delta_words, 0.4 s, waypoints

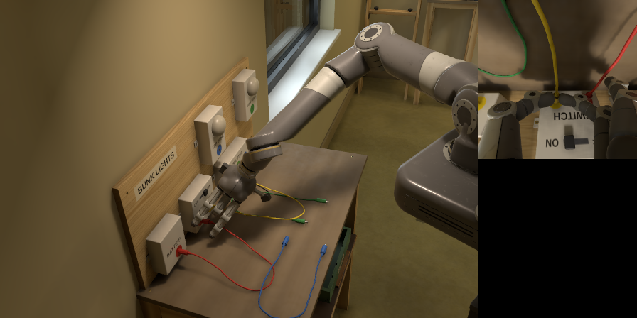R -127 920 1102, -52 84 15, -37 -7 -93, 6, tips 0 -17 159, 30 95 176, 0 12 161, -30 103 172. Camera 976, -4 56 83, 100 7 0

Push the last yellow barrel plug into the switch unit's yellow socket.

R left 9 away 5 tipaway 0 close 6t500521486i500500500m500469477r500493503
